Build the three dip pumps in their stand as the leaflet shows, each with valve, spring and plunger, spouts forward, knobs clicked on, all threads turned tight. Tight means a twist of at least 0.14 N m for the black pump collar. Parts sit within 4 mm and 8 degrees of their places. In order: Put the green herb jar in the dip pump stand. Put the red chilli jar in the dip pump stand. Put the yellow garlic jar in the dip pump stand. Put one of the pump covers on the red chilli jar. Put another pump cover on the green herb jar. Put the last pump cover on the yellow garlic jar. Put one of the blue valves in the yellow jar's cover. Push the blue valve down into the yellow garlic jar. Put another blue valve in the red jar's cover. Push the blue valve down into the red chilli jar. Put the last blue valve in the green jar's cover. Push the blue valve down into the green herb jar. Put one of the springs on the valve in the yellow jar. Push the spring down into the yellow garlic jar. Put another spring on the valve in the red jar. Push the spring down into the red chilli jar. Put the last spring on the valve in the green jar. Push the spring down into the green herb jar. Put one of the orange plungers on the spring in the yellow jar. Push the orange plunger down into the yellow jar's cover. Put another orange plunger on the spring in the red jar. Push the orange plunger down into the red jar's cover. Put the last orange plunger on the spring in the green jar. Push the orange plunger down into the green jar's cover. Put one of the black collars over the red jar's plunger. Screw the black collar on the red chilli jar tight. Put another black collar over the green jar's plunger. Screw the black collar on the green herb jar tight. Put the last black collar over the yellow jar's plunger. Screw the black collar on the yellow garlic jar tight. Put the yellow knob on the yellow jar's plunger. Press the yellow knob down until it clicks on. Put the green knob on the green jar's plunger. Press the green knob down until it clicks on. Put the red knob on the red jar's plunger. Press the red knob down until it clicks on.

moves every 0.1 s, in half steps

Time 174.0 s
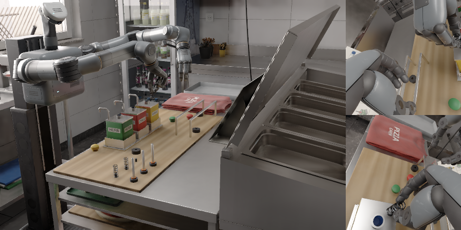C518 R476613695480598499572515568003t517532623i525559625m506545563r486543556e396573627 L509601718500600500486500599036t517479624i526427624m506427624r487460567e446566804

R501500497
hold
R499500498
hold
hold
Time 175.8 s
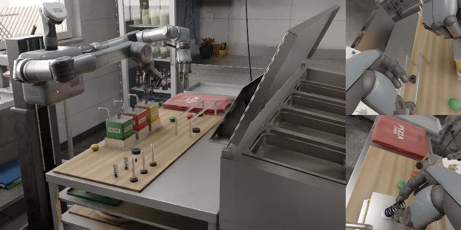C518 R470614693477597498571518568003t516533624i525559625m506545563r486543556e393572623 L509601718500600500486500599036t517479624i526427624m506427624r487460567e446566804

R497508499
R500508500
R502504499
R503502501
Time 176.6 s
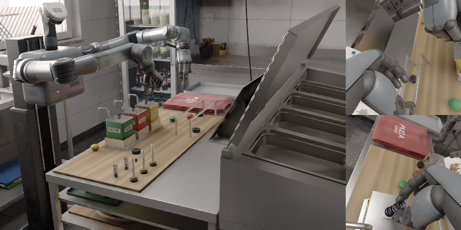C518 R470616693477597499571518569003t516533624i525559625m506545563r486543556e393573624 L509601718500600500486500599036t517479624i526427624m506427624r487460567e446566804

R497502499500500493500
R493502500502500487500
R490502499502500483500
R487502498502500480500
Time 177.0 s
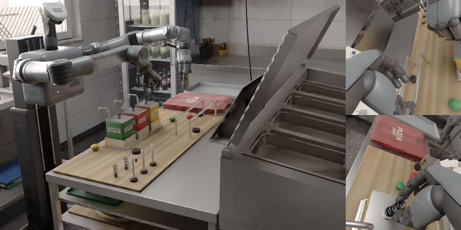C518 R469617693486599499572511569003t516533624i525559625m506545563r486543556e390574620 L509601718500600500486500599036t517479624i526427624m506427624r487460567e446566804

R489504497502502480500
R490506499501500486500
R493508500501500490500
R497510499
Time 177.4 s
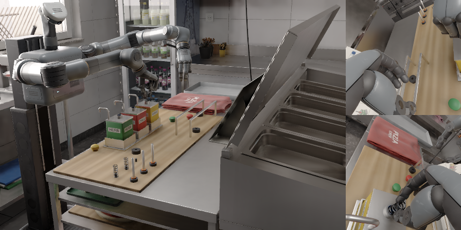C518 R468618693497600501573502569003t516533624i525559625m506545563r486543556e385575615 L509601718500600500486500599036t517479624i526427624m506427624r487460567e446566804

R499508498
R498506501
hold
hold
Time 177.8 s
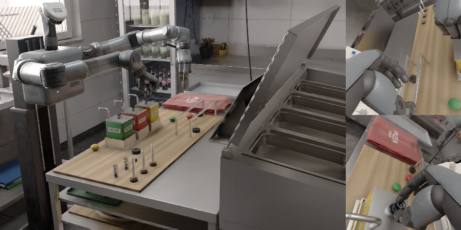C518 R467619693498600501573501568002t516533624i525559625m506545563r486543556e385576615 L509601718500600500486500599036t517479624i526427624m506427624r487460567e446566804

hold
Rt502506498i499494498
Rt500499500i500499500
Ri500501500
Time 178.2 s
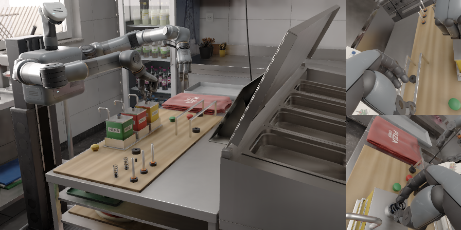C518 R467619693498600501573501568004t516532624i525560625m506545563r486543556e385576615 L509601718500600500486500599036t517479624i526427624m506427624r487460567e446566804

Rt500499500i500502500
Rt500498500i500502500
Rt500497500i500503500
Rt501492500i501508500m500499504r500499504
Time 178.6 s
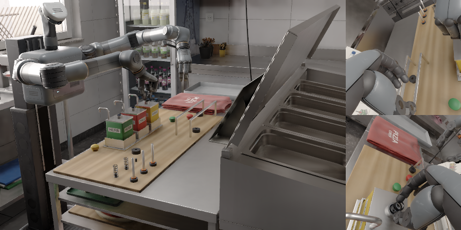C518 R467619693497600501573501568007t516529624i525562625m506545563r486543556e385576615 L509601718500600500486500599036t517479624i526427624m506427624r487460567e446566804

Rt500488500i501513500m500500506r500499505
Rt501484500i502516500m500501507r500499505
Rt500483500i502517500m500500506r500499505
Rt501482500i502518500m500500505r500499505
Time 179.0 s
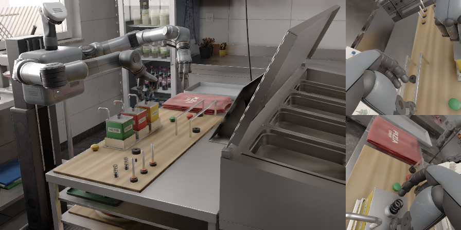C518 R467619693497600501573501568032t517514624i526579625m506545571r487541562e385576615 L509601718500600500486500599036t517479624i526427624m506427624r487460567e446566804

Rt500481500i502518500m500499504r500499504
Rr500499503
hold
hold
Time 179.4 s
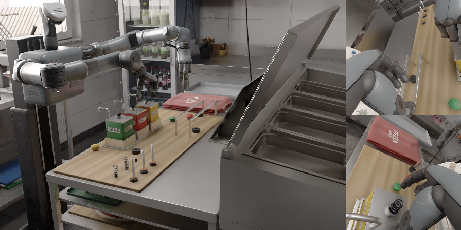C518 R467619693497600501573501568059t517495624i528597625m506544575r487540567e385576615 L509601718500600500486500599036t517479624i526427624m506427624r487460567e446566804

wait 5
R500492500
R500480500
R499470498
R497466495498500501500
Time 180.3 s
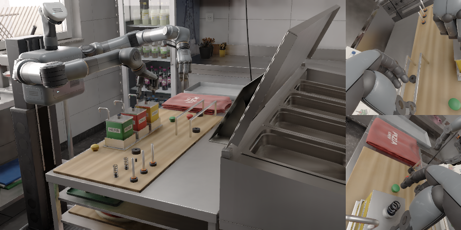C518 R467616693498600501573501568059t517495624i528597625m506544575r487540567e385575615 L509601718500600500486500599036t517479624i526427624m506427624r487460567e446566804

R490470487497500502500
R482484480495500503500
R478494473492500507500
R477496472492500507500e486482492
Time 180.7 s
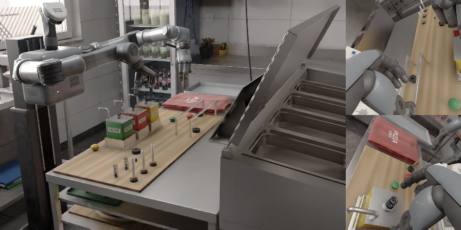C518 R464612689495600497573506568059t517495624i528597625m506544575r487540567e383572614 L509601718500600500486500599036t517479624i526427624m506427624r487460567e446566804

R478498473491500505500
R479498475493500504500
R485500481496500505500
R492500491
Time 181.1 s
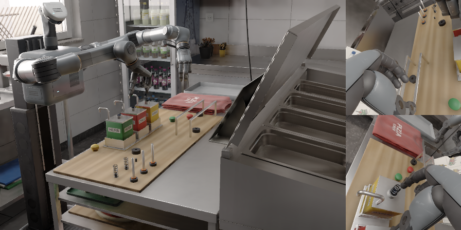C518 R460611684491599492573512568059t517495624i528597625m506544575r487540567e379570612 L509601718500600500486500599036t517479624i526427624m506427624r487460567e446566804

hold
hold
hold
R498508504
R496516505
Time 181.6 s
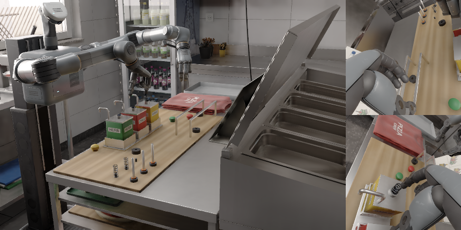C518 R459612684491599492573512568059t517495624i528597625m506544575r487540567e379570612 L509601718500600500486500599036t517479624i526427624m506427624r487460567e446566804

R497520502
R498522497
R499522494
R496526493498500501500
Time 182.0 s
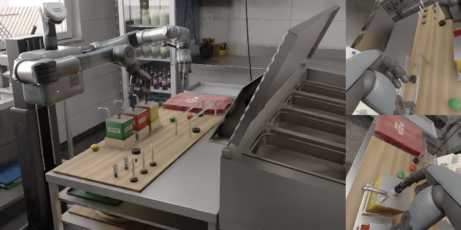C518 R459615684492599493573511568060t517495624i528598625m506544575r487540567e379572611 L509601718500600500486500599036t517479624i526427624m506427624r487460567e446566804

R497532495
R500536496i500499500
R501538497
R502540499
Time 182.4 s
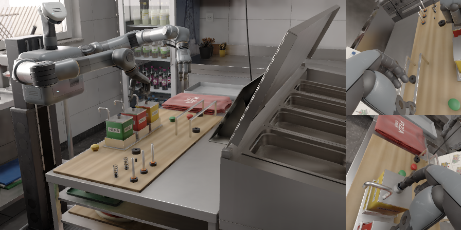C518 R459619683493600493573510568060t517495624i528598625m506544575r487540567e378574610 L509601718500600500486500599036t517479624i526427624m506427624r487460567e446566804

R500538500i500499500
R499538498
R499538498
R501536497i500498501
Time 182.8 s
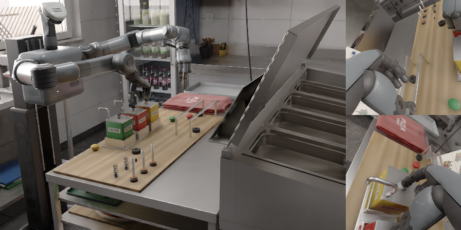C518 R459624683493600493573510568060t517495624i528598624m506544575r487540567e378576610 L509601718500600500486500599036t517479624i526427624m506427624r487460567e446566804

R501528497
hold
hold
hold
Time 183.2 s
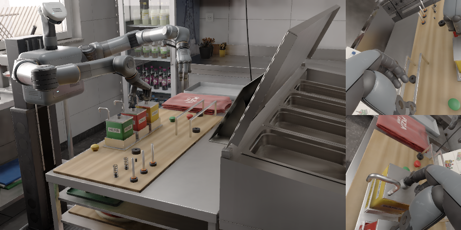C518 R459626683493600493573510568059t517495624i528597625m506544575r487540567e378577610 L509601718500600500486500599036t517479624i526427624m506427624r487460567e446566804

R500504500
R502492503e509482508
R504478502
R501466502
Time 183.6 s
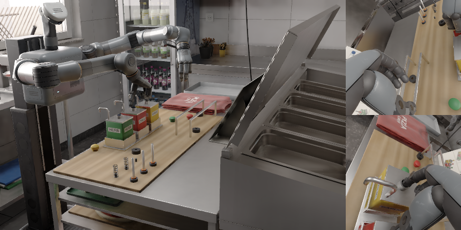C518 R459623683491599492572512568059t517495624i528596625m506544575r487540567e379574611 L509602718500600500486500599036t517479624i526427624m506427624r487460567e446566804

R499464503
R498472501i500501500
R500484500
hold
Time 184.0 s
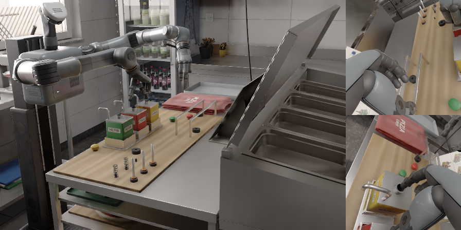C518 R459618684491599492572512568059t517495624i528597625m506544575r487540567e379572611 L509601718500600500486500599036t517479624i526427624m506427624r487460567e446566804

hold
hold
R498496480t500502500i500498500
R496494456502500499500t500507500i499493500
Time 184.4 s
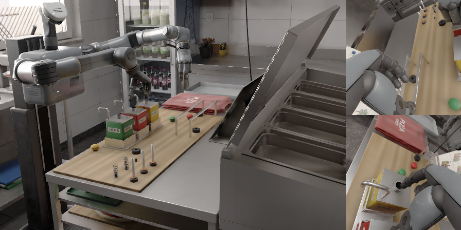C518 R459617681491599492572512568057t517496624i528596625m506544575r487540567e379572611 L509601718500600500486500599036t517479624i526427624m506427624r487460567e446566804

R496490429t500511500i499489500
R494486409502500496500t500510500i499490500
R491484397t500509499i499490499
R492484394502500499500t500509500i499490500e444496475
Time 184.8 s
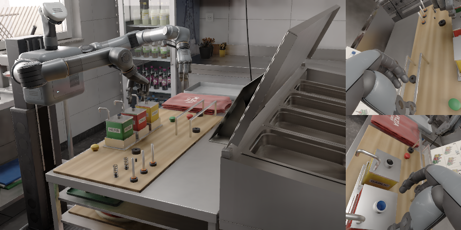C518 R458614661493600493573510568038t517508624i527583625m506544575r487540567e368573605 L509601717500600500486500599036t517479624i526427624m506427624r487460567e446566804

R492488394502500499500t500509500i499489500e450494480
R494492393501500497500t500510500i499489500e453500483
R494496393502500496500t500508500i500494500e460504486
R493500391t500507500i500496500e462502490
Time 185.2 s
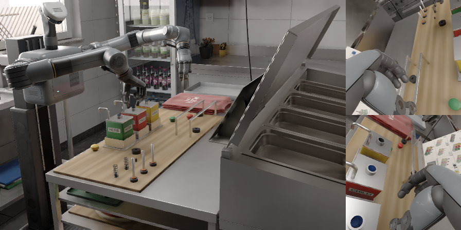C518 R456613638495600496573507568022t517519624i526572625m506544575r487540567e358572601 L509601718500600500486500599036t517479624i526427624m506427624r487460567e446566804

R491500392502500499500t500499499i500495499e473504493
R492502394501500497500t500503499i499491498m500500498r500501498e478504494
R493512396501500497500t500502500i500499500m500500501r500501500e484508496
R493524396502500499500t500504500i500498500m500499500e494514497 L500500500
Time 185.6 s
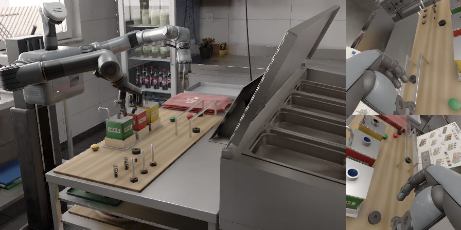C518 R455615614497600497573504568017t517521623i525567624m506544574r487541566e353574599 L509601718500600500486500599036t517479624i526427624m506427624r487460567e446566804

R493538400503500498500t500500501i501505501m500500501r500500501e501518497
R494552405502500496500t500501500e499522498
R494558409
R494560413501500497500i500501500
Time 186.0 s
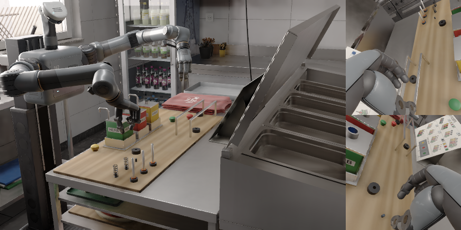C518 R453626594499600499573501569018t517522624i526570625m506544575r487541567e353578599 L509601717500600500486500599036t517479624i526427624m506427624r487460567e446565804

R494564418
R495564427501502497500
R497558455
R498546485
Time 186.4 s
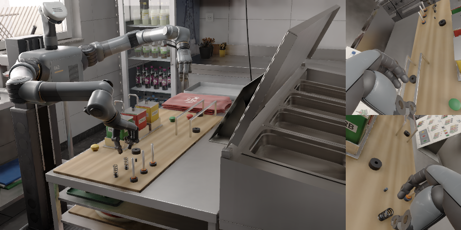C518 R453639581500600501573499568017t517523623i526570625m506544575r487541567e358585600 L509601717500600500486500599036t517479624i526427624m506427624r487460567e446565804

R498526501
R499506503
hold
hold
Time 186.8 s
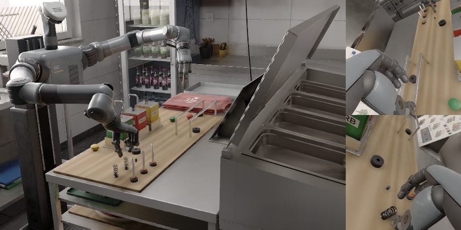C518 R453641582500600500573500568017t517523623i526570625m506544575r487541567e358587600 L509601718500600500486500599036t517479624i526427624m506427624r487460567e446565804

R502512499
R504524500
R503530501
R501530502e507506500
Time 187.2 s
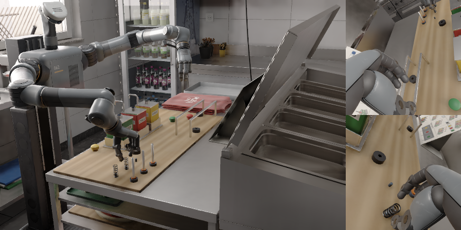C518 R453646582500600500573500568017t517523623i526570625m506544575r487541567e359589601 L509601717500600500486500599036t517479624i526427624m506427624r487460567e446565804

R500524500
R499516498498500501500
hold
hold
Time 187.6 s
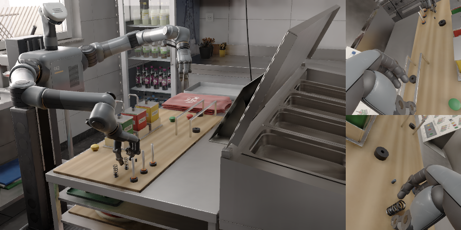C518 R453649581500600499573501568017t517523623i526570625m506544575r487541567e359589601 L509601717500600500486500599036t517479624i526427624m506427624r487460567e446566804

R500500500
hold
Rt500503500i500498500
Rt500505500i500496500
Ri500496500
Rt500504500i500496500
Rt500504500i500496500
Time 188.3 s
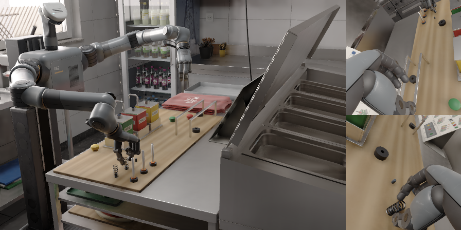C518 R453649581500600499573501568011t517527623i525566625m506544575r487541567e360589601 L509601717500600500486500599036t517479624i526427624m506427624r487460567e446566804

Ri500496500
Rt500504500i500496500
Rt500504500i500495500
Rt500504500i500495500
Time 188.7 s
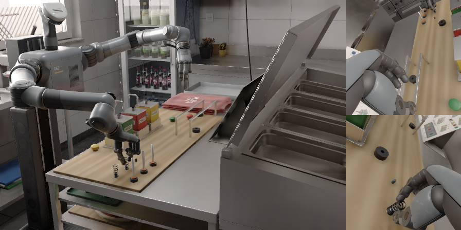C518 R453649581500600499573501568005t517531624i525562625m506544575r487541567e360589601 L509601717500600500486500599036t517479624i526427624m506427624r487460567e446566804

Rt500501499i500498499
Rt501506498i500495498m500500499r500500499
Rt501510497i499491496m500500497r500500497
Rt501511497i499490496
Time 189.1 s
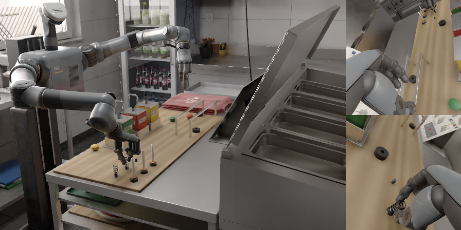C518 R453649581500600499573501568003t516532623i525560624m506544574r487541566e360589601 L509601717500600500486500599036t517479624i526427624m506427624r487460567e446566804

Ri499490496m500500497r500500497
Rt503510497m500500497r500500497
Ri499491497m500500497
Rm500500497r500500497
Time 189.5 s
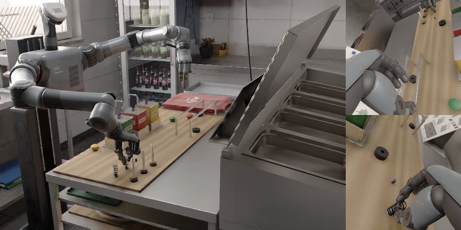C518 R453649581500600499573501568002t515533623i525559624m506544570r487541562e360589601 L509601717500600500486500599036t517479624i526427624m506427624r487460567e446566804

R500498500
R500486500i499490497m500500497r500500497
R499470503
R501452513
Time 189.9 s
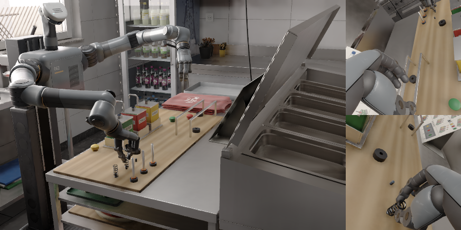C518 R453646582500600500573501568002t516533623i525560624m506544567r487541559e359588601 L509601717500600500486500599036t517479624i526427624m506427624r487460567e446566804

R503442529501498502500m500500497r500501498
R506440554500498504500
R508444578500500507500
R510446589500500507500e492468498
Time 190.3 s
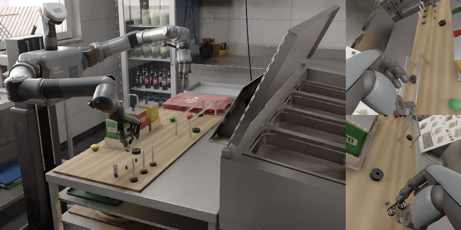C518 R454634593497600499573503569002t516533623i525560625m506544564r487542557e356583600 L509601717500600500486500599036t517479624i526427624m506427624r487460567e447566804

R509448592500500507500e496468500 Le498494501
R509446592500500507500e501474502
R509446592501500506500e511478503
R508448590501500506500t504510497m500501500r500501500e515478505
